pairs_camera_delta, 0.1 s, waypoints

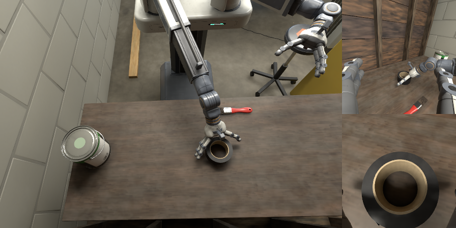R 213 160 859, 26 86 44, -93 34 -12, 126, tips 0 -101 127, 12 101 129, -12 101 129. L 450 -183 678, -58 79 -22, -81 -53 25, 126, tips 0 75 145, 12 -74 147, -12 -74 147. Camera 885, -5 -42 -91

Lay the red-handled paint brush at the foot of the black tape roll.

R: position x=-12 y=-24 z=-18 rotation rx=+0.0 ry=+0.0 rz=-0.1 thumb thumb_x=+0 thumb_y=+4 thumb_z=+4 index index_x=+0 index_y=-7 index_z=+4 middle middle_x=+0 middle_y=-7 middle_z=+4 | L: position x=-7 y=+8 z=+12 grip=-19 thumb thumb_x=+0 thumb_y=-13 thumb_z=+0 index index_x=+0 index_y=+13 index_z=+0 middle middle_x=+0 middle_y=+13 middle_z=+0
